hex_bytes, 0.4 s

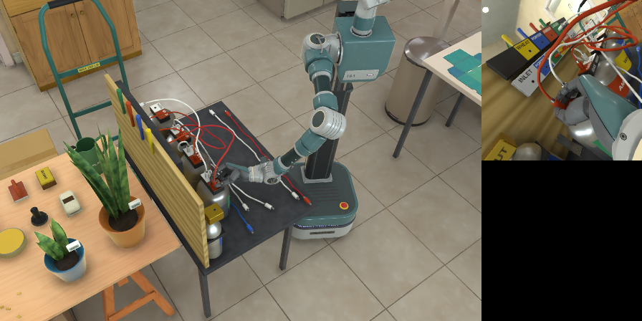R -86 1418 1066, -75 10 -66, -66 -9 74, 11, tips 16 34 123, 24 59 125, 6 59 125, -10 43 56, -22 42 51. Base. Camera 2334, 1 77 64, 100 -1 0

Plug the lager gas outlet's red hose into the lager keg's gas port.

7D88157F47F68077ACFFF81B8067F47FC8198038067E97DD800800800800800800800800800
